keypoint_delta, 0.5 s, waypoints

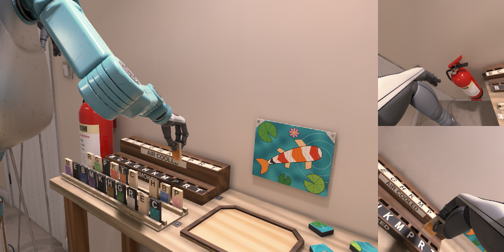R -33 323 967, 12 98 15, 62 -19 76, 4, tips 15 37 124, 21 56 125, 5 56 125. L -501 47 1156, 0 100 0, -9 0 -100, 96, tips 15 12 123, 21 -106 124, 4 -106 125. Base. Camera 489, 1 26 97, 100 -3 0

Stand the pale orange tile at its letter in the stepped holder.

R612486529503499500498501493t502517494i499488495m499495498 L500500500 B500500500
